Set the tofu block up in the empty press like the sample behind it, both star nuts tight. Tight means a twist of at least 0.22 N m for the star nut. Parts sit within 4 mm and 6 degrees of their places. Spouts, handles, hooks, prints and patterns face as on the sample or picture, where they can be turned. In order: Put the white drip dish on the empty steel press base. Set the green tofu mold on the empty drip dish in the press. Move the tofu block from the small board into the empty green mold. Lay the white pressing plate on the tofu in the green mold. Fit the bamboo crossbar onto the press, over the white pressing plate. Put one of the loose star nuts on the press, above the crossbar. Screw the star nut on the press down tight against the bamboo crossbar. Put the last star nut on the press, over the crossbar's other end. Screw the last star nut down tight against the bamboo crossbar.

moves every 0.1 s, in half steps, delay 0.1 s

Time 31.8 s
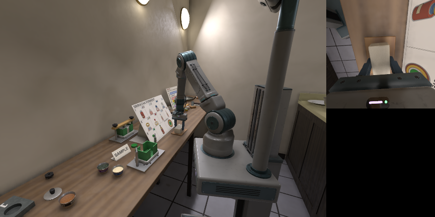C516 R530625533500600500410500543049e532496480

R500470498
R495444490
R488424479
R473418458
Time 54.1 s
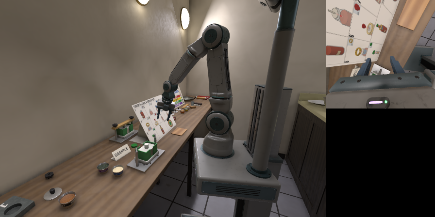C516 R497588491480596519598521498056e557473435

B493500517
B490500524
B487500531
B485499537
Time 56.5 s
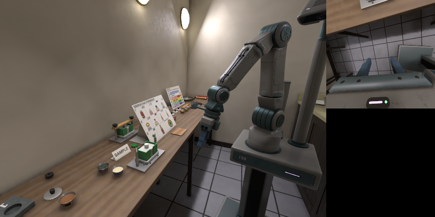C516 R546588403474596490545521587056e623473433

B465497581
B466497577
B468497572
B469497571
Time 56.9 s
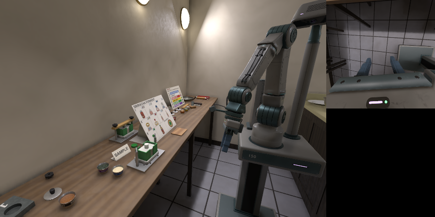C516 R566588394477596484524521595056e635473442

B471497565
B473498560
R498500500 B476498555
R498500500 B478498550
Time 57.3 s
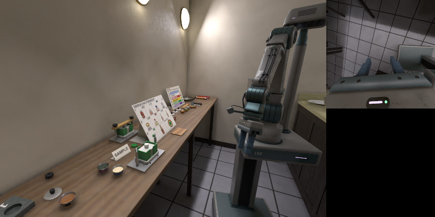C516 R584588391480596480505521598056e642473451

B480498546
B482498540
B485498534
B488498528
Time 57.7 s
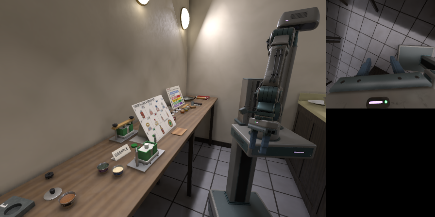C516 R597588391483596478492521597056e646473457

B491499522
R498500500 B493499516
B496499510
hold
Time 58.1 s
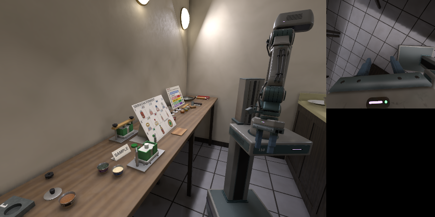C516 R602588392484596477486521597056e647473460

B495499499
B487499493
B477499485
B468500473
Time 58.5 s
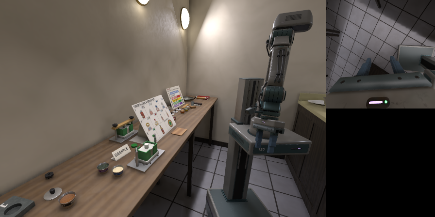C516 R602588395484596477486521597056e647473465

R498500502 B459501463
B452502456
R498500504498502500500 B446502453
B441503450
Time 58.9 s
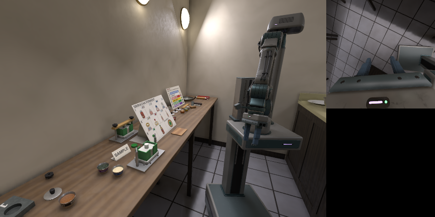C516 R595588417483596478494521598056e645473485

R500500500500500500500 B435504448
B431505446
B428505447
B427506447
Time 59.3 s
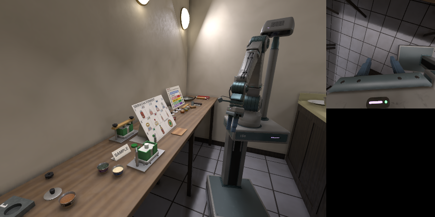C516 R587588453480596480507521597056e646473514

B427506449
B428506451
B429505456
B432505459
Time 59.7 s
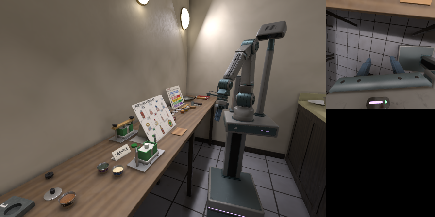C516 R584588494477596484522521595056e651473545

R502498500 B436504462
B442504466
B448503470
B455503474
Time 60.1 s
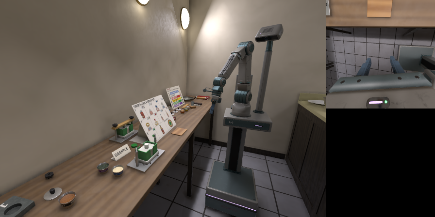C516 R587588528475596486533522592056e659473570

B462503479
B470502484
R500502496 B479502492
B488502498
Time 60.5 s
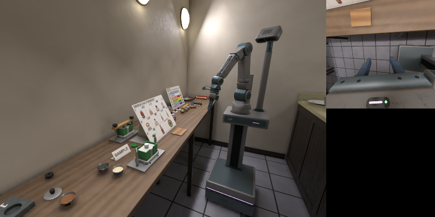C516 R590588548474596488539522590056e664473583

hold
hold
hold
hold
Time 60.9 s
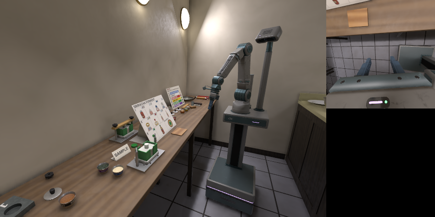C516 R591588548474596488538521590056e665473584

hold
R497502512500504500500 B500500500
R494504528502508500500
R488508555502516500500
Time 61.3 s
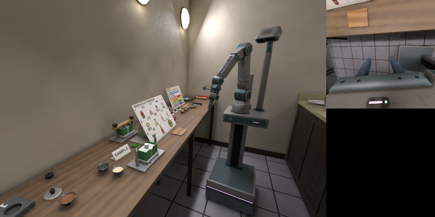C516 R591589550474596489540521589056e665473584

R483514577504522500500
R479516596504528500500
R477518604506530500500
R478518608506532498500
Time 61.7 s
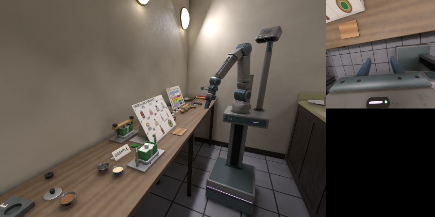C516 R587591567473596495555519582056e663473585

R478518608506532498500
R476518608506532500500
R476518608506532500500
R476518608506532500500
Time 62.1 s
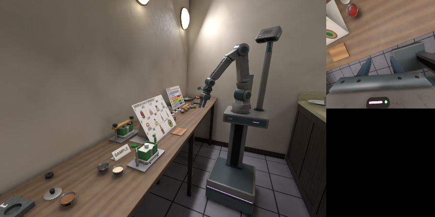C516 R582595590474597505572515568056e656474585

R478518608506532500500
R478518608506532500500
R478516608506532500500
R478516608506532498500
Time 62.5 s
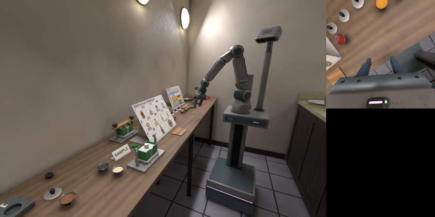C516 R578599612478596514586513549056e645477586

R478518608506532498500
R479518606506532498500
R479518606506532498500
R479518606504530498500
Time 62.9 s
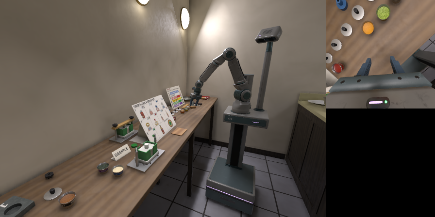C516 R573603635484596522595509529056e632483590

R479518606504530496500
R480518608504532496500
R479518606504532496500
R479518606504532496500e443550544
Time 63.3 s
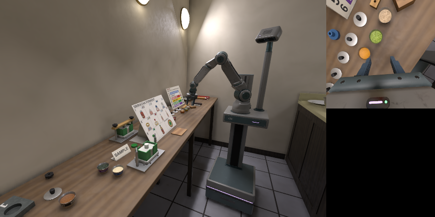C516 R569607658493596527600506506056e618492597

R479516606504532496500
R481516606504532496500
R479518604504530496500
R479518604504530498500
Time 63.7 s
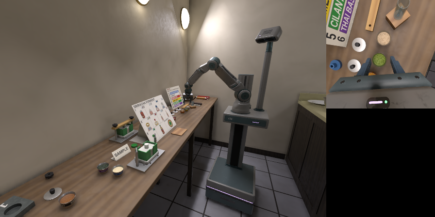C516 R565610680503595530599502483056e606505607

R481518604504530498500
R483516597504530496500
R484514585504526496500
R486510563504518498500
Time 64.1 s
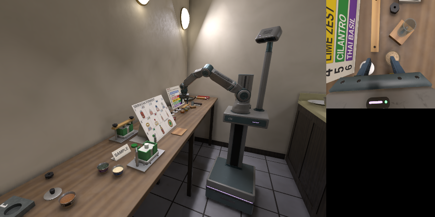C516 R561614701512594530593500462056e598521620

R493506541502512500500
R497502518
hold
hold
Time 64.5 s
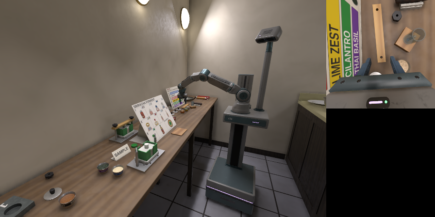C516 R560615708515594530589500455056e597526624

hold
hold
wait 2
R505502510
R514504525
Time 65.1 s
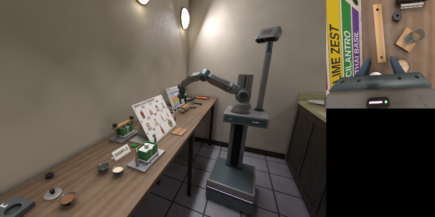C516 R560615708515594530590500456056e597526624

R525514546502500500500
R532526558
R528546552
R519558537
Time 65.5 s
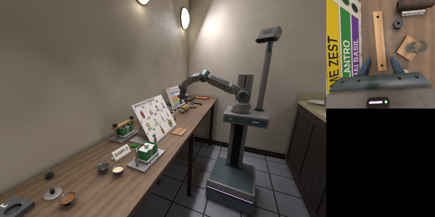C516 R565619718515594531590500456056e599531632

R512554521
R507536512
R504518506
hold
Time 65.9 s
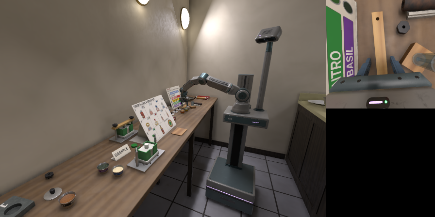C516 R567629722515594531590500456056e598536635

hold
R500498498500500502462
hold
hold
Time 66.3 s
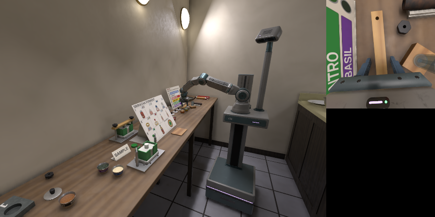C516 R567629722515594531590501456039e599536635

hold
hold
hold
R500488500
R500472500
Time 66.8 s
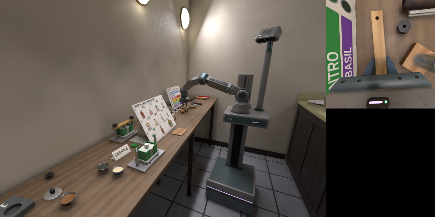C516 R567628722514594531590501456031e599535635

R498446496500498500500
R495430486500494500500
R485430461500484500500
R475442436500474500500
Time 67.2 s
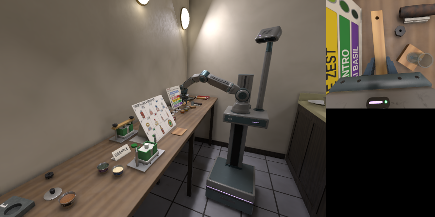C516 R566616719513594532592501461031e601526631

R468452422500466500500
R468458418500464500500
R468460418500466498500
R468460418500466498500
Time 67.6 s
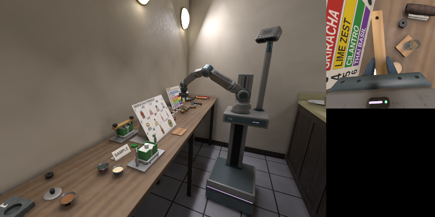C516 R559607702504594534599501484031e603513618

R468460418500466500500
R468460418500464500500
R468460418500464500500
R468462418500466500500
